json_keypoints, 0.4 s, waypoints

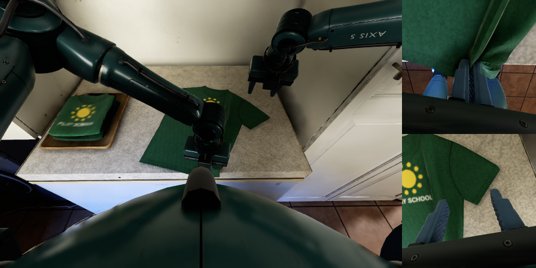R 532 -188 1044, 37 -7 -93, -20 -98 0, 58. L 336 -14 911, 1 1 -100, -19 -98 -2, 3. Base. Head 0 52. Camera 104 0 1371, 62 0 -79, 0 -100 0
{"right": {"points": [487.5, -179.9, 1154.8, 539.5, -150.3, 1043.7, 524.2, -226.4, 1043.4]}, "left": {"points": [334.9, -16.1, 1030.9, 333.5, -25.8, 910.7, 338.0, -2.8, 911.1]}, "base": [0.0, 0.0, 0.000], "head": [0.000, 0.906]}

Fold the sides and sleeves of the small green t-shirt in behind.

{"right": {"points": [502.0, -159.4, 1141.6, 559.1, -132.4, 1032.4, 541.9, -208.0, 1032.3]}, "left": {"points": [326.3, 0.8, 1030.7, 325.0, -6.2, 910.5, 329.4, 13.3, 911.0]}}
